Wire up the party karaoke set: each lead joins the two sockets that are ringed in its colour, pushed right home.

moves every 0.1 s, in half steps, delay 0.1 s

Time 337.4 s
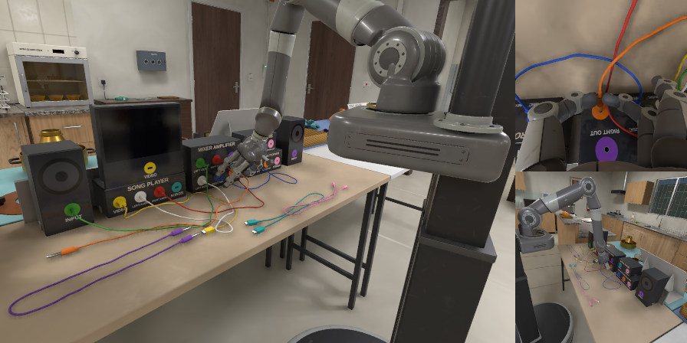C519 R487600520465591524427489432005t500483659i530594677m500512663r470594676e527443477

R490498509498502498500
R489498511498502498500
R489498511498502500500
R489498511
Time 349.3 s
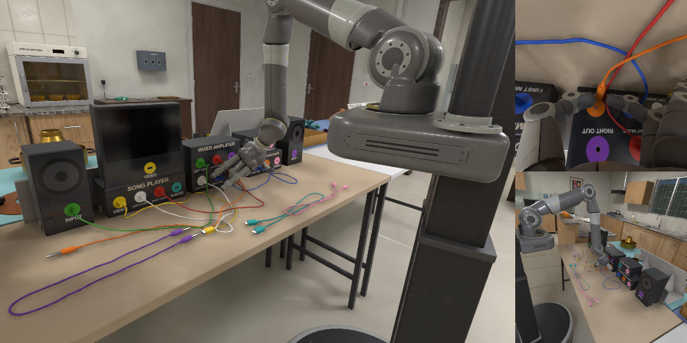C519 R483602523452582532441497420017t500479658i530624658m500519660r470625657e517450475

Rm500495500
Rt500504500m500495500
Rt500503500m500495500
Rt500503500m500495500
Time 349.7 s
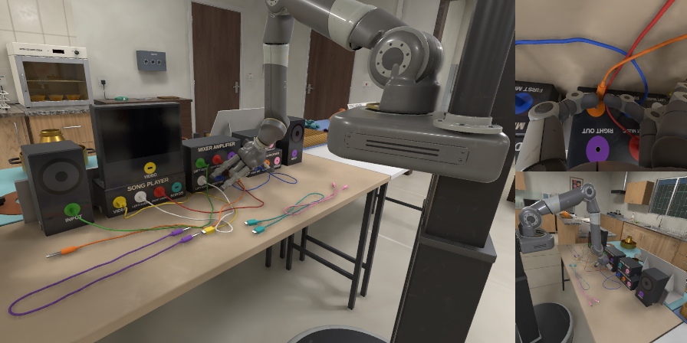C519 R483602523452582532441497420005t500484658i530624658m500513660r470625657e517450475

Rt500504500m500495500
Rt500504500
Rt500500499m500499499
Rt500508494i500499501m500486491r500498502
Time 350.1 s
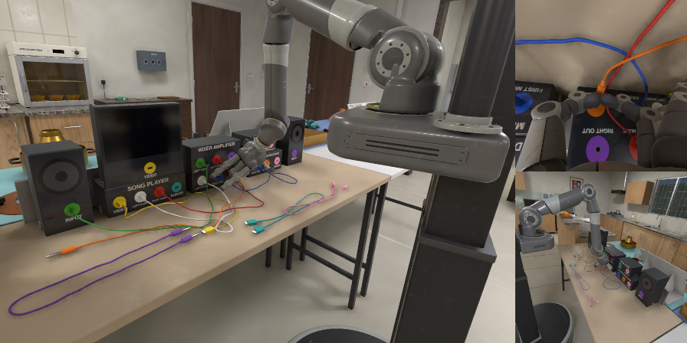C519 R483602523452582532441497420000t500488659i530624658m500508661r470625657e517450475

Rt500516489i500496504m500474481r500494505
Rt500521485i500492507m500468474r500492507
R498500500t500520486i500491507r500492506
R496502500i500492506r500492506
